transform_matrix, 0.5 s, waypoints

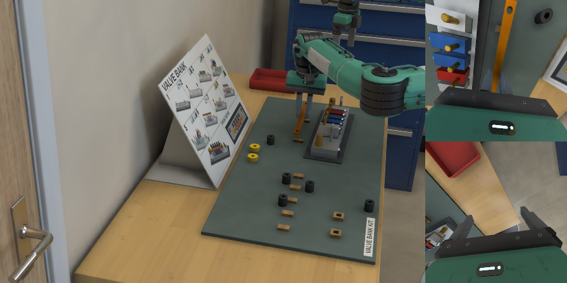R 703 -51 151, 0 0 -100, 0 -100 0, 110. L 650 320 60, 1 0 -100, 94 34 1, 15. Base. Camera -92 1880 837, 50 -74 -46, -82 -57 2
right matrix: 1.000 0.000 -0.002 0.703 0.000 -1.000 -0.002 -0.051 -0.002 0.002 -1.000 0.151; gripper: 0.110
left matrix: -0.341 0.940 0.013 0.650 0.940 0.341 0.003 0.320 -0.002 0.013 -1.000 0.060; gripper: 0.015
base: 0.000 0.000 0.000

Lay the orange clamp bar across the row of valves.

right matrix: 1.000 0.000 -0.001 0.704 0.000 -1.000 -0.001 -0.051 -0.001 0.001 -1.000 0.151
left matrix: -0.341 0.940 -0.002 0.650 0.940 0.341 -0.007 0.320 -0.006 -0.004 -1.000 0.073; gripper: 0.000
